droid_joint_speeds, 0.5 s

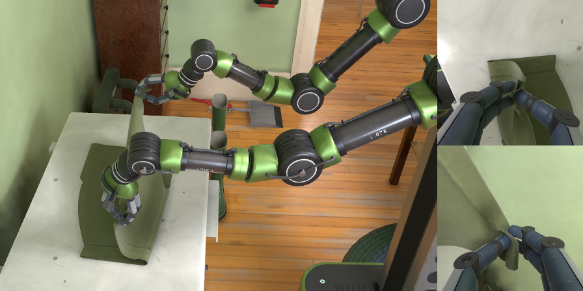R joints -6 34 87 -3 -89 17, 839 -176 1089, 93 -12 -34, 32 -16 93, 0, tips 0 -5 146, 12 6 147, -12 7 148. L joints 5 55 46 16 -64 156, 835 256 993, -2 0 -100, 95 -30 -1, 0, tips 0 14 143, 12 -1 146, -12 0 145. Torso joints 647. Base. Camera 635 1159 1929, -2 -79 -61, -100 0 4

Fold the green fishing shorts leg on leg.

[0.00, -0.01, 0.02, 0.00, 0.00, 0.00, 1.00, 0.000, 0.000, 0.000, 0.000, 0.000, 0.000, 0.000, 0.000, 0.000, 0.00, -0.03, 0.06, -0.01, -0.01, 0.01, 1.00, 0.000, 0.000, 0.000, 0.000, 0.000, 0.000, 0.000, 0.000, 0.000, 0.000, 0.002, 0.000, 0.000]
